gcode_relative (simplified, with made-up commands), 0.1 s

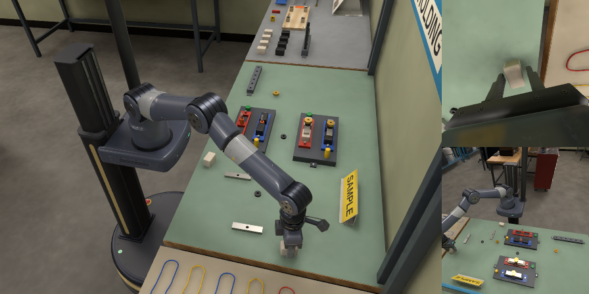R 642 -316 870, 0 -1 -100, 25 -97 1, 47. Base. Camera 657 -912 1816, -24 70 -67, 96 27 -6

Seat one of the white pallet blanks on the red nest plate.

G91 G1 X0.5 Y0.6 Z-0.1 A0.0 B0.0 C0.0 S21.5
